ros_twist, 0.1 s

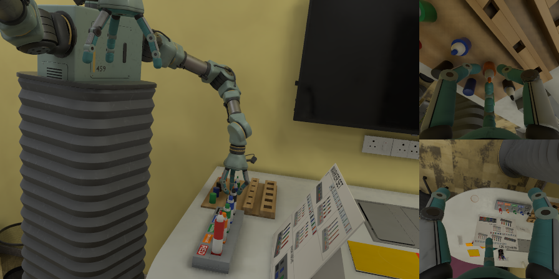R 377 -241 517, 0 0 -100, 0 100 0, 142, tips 0 -82 147, 71 41 147, -71 41 147. L 362 402 45, 0 -1 -100, 100 10 0, 36, tips 0 25 147, 23 -13 147, -23 -13 147. Base. Camera 957 -818 534, -50 84 -21, 85 52 9

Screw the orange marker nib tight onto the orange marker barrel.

right_twist: {linear: {x: 0.000, y: 0.000, z: 0.000}, angular: {x: 0.00, y: 0.00, z: 0.00}}
right_gripper: {position: 0.142}
right_thumb: {thumb_x: 0.000, thumb_y: 0.000, thumb_z: 0.000}
right_index: {index_x: 0.000, index_y: 0.000, index_z: 0.000}
right_middle: {middle_x: 0.000, middle_y: 0.000, middle_z: 0.000}
left_twist: {linear: {x: -0.001, y: -0.002, z: -0.029}, angular: {x: 0.00, y: 0.00, z: 0.00}}
left_gripper: {position: 0.027}
left_thumb: {thumb_x: 0.000, thumb_y: -0.011, thumb_z: 0.000}
left_index: {index_x: -0.009, index_y: 0.002, index_z: 0.000}
left_middle: {middle_x: 0.009, middle_y: 0.005, middle_z: 0.000}
cmd_vel: {linear: {x: 0.000, y: 0.000}, angular: {z: 0.00}}
